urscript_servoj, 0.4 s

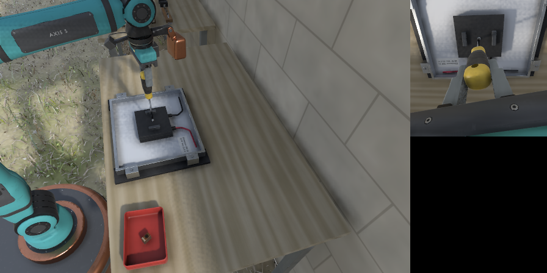R joints 7 -8 95 -1 94 1, 567 -66 218, -2 -1 -100, 15 99 -1, 31. Camera 293 -721 734, 41 52 -75, 80 -60 3
servoj([0.1250, -0.1335, 1.6517, -0.0096, 1.6357, 0.0262])
rq_move(183)

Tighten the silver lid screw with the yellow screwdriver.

servoj([0.1156, -0.1429, 1.6601, -0.0195, 1.6211, -0.9768])
rq_move(205)
